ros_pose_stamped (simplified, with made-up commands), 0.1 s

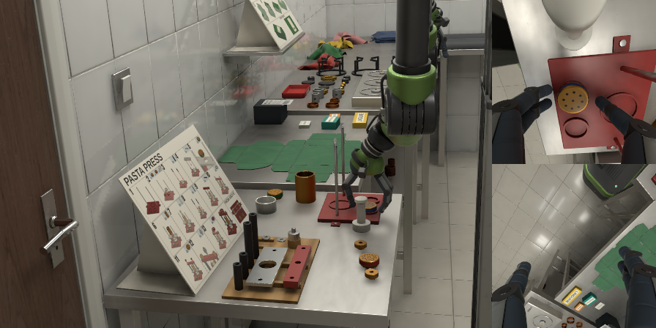R 65 -680 1109, 0 0 -100, 70 71 0, 126, tips 0 -75 146, 12 74 147, -12 74 147. L 209 -165 814, 1 0 -100, 99 -17 1, 64, tips 0 41 145, 12 -40 147, -12 -40 147. Base. Camera 37 1556 1522, 26 -91 -32, -96 -26 -7
right_pose: {position: {x: 0.0655, y: -0.6796, z: 1.1089}, orientation: {x: 0.381, y: 0.925, z: 0.000, w: 0.001}}
right_gripper: {position: 0.1261}
right_thumb: {thumb_x: 0.0000, thumb_y: -0.0749, thumb_z: 0.1456}
right_index: {index_x: 0.0115, index_y: 0.0737, index_z: 0.1467}
right_middle: {middle_x: -0.0115, middle_y: 0.0737, middle_z: 0.1467}
left_pose: {position: {x: 0.2091, y: -0.1648, z: 0.8135}, orientation: {x: 0.765, y: 0.644, z: 0.002, w: 0.002}}
left_gripper: {position: 0.0637}
left_thumb: {thumb_x: 0.0000, thumb_y: 0.0406, thumb_z: 0.1450}
left_index: {index_x: 0.0115, index_y: -0.0399, index_z: 0.1466}
left_middle: {middle_x: -0.0115, middle_y: -0.0404, middle_z: 0.1466}
base: {forward: 0.0000, left: 0.0000, turn_left: 0.000}

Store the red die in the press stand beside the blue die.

right_pose: {position: {x: 0.0655, y: -0.6797, z: 1.1089}, orientation: {x: 0.381, y: 0.925, z: 0.000, w: 0.000}}
right_middle: {middle_x: -0.0115, middle_y: 0.0736, middle_z: 0.1468}
left_pose: {position: {x: 0.2091, y: -0.1649, z: 0.8136}, orientation: {x: 0.765, y: 0.644, z: 0.002, w: 0.002}}
left_gripper: {position: 0.0699}
left_thumb: {thumb_x: 0.0000, thumb_y: 0.0440, thumb_z: 0.1450}
left_index: {index_x: 0.0115, index_y: -0.0424, index_z: 0.1464}
left_middle: {middle_x: -0.0115, middle_y: -0.0432, middle_z: 0.1465}
base: {forward: -0.0002, left: 0.0000, turn_left: 0.000}
